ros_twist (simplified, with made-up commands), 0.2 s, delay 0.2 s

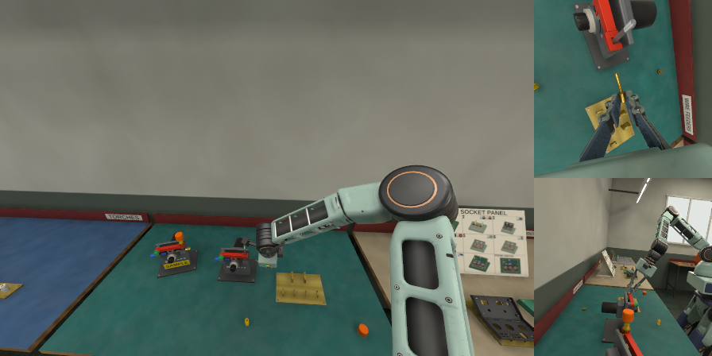R 508 243 143, 44 6 -90, 89 11 44, 14. Base. Camera 10 154 770, 88 18 -44, 20 -98 0

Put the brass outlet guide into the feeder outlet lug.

twist: {linear: {x: -0.006, y: 0.027, z: 0.001}, angular: {x: 0.01, y: -0.07, z: 0.01}}
gripper: {position: 0.007}
cmd_vel: {linear: {x: 0.000, y: 0.000}, angular: {z: 0.00}}
